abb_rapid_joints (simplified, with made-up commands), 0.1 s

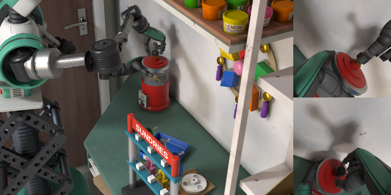R joints 107 29 -94 95 66 -77 72, 569 -40 269, 0 1 -100, 100 -5 0, 23, tips 14 20 124, 15 73 125, 6 44 73, -10 40 66, -21 39 59. L joints 41 15 -67 101 -41 -77 161, 567 -40 190, 84 -51 -17, -52 -85 0, 96, tips 15 14 122, 21 -112 120, 4 -110 124, -13 -110 121, -29 -104 102. Torso joints 279. Base. Camera 72 -1568 1147, 24 79 -57, 96 -29 0
T_ROB_R: MoveAbsJ [106.9,29.2,-94.0,94.7,65.7,-77.1,71.9], v10, fine, tool0;
T_ROB_R: g_MoveTo 23.2;
T_ROB_R: Set_thumb [14.4,20.1,124.2];
T_ROB_R: Set_index [14.8,73.0,125.0];
T_ROB_R: Set_middle [6.3,43.8,73.2];
T_ROB_R: Set_ring [-9.8,40.1,65.7];
T_ROB_R: Set_little [-21.5,39.0,59.2];
T_ROB_L: MoveAbsJ [40.6,15.0,-66.5,100.7,-40.6,-77.1,161.2], v10, fine, tool0;
T_ROB_L: g_MoveTo 96.0;
T_ROB_L: Set_thumb [14.6,13.9,121.8];
T_ROB_L: Set_index [20.5,-111.6,120.0];
T_ROB_L: Set_middle [3.6,-110.1,123.9];
T_ROB_L: Set_ring [-12.9,-109.6,120.6];
T_ROB_L: Set_little [-28.8,-103.8,102.4];
Set_torso [279.5];
Set_base [0.0,0.0,0.0];

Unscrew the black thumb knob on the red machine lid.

T_ROB_R: MoveAbsJ [108.2,18.5,-96.1,85.5,66.1,-94.3,98.0], v500, fine, tool0;
T_ROB_R: g_MoveTo 23.4;
T_ROB_R: Set_thumb [14.5,20.0,124.2];
T_ROB_R: Set_index [14.7,72.5,125.0];
T_ROB_R: Set_middle [6.2,43.9,73.5];
T_ROB_R: Set_ring [-9.8,40.2,66.3];
T_ROB_R: Set_little [-21.3,39.0,59.3];
T_ROB_L: MoveAbsJ [40.5,15.0,-66.4,100.8,-40.3,-77.1,161.2], v10, fine, tool0;
T_ROB_L: g_MoveTo 94.7;
T_ROB_L: Set_thumb [12.9,-10.7,125.8];
T_ROB_L: Set_index [21.2,-105.8,121.9];
T_ROB_L: Set_middle [4.7,-93.4,125.8];
T_ROB_L: Set_ring [-12.6,-98.8,123.4];
T_ROB_L: Set_little [-28.3,-101.0,103.9];
Set_base [-0.1,-0.1,0.0];
